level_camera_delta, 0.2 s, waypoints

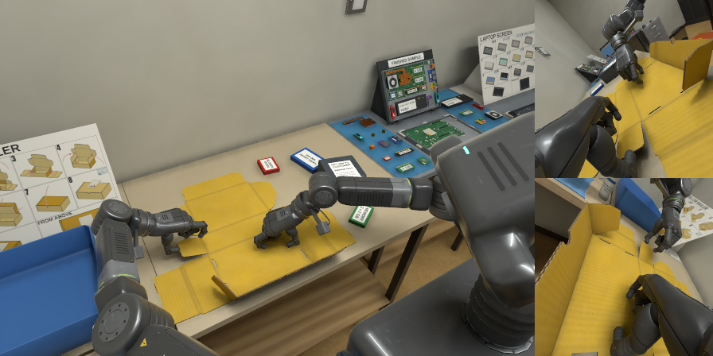R 43 783 630, -2 100 1, -99 -2 -12, 34, tips 15 13 109, 15 80 111, 6 44 74, -10 40 66, -21 39 60. L -184 750 612, 26 95 14, -84 30 -45, 36, tips 15 -11 111, 15 -81 111, 6 -44 74, -10 -40 66, -22 -39 60. Base. Camera 1566, 2 65 76, 100 -2 0

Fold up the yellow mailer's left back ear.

R502519498499500498506t500500502i498513502m500500500r500500500l500500500 L509486505500501499484t500494498i500500500m500500500r500500501l500500500 B500500500
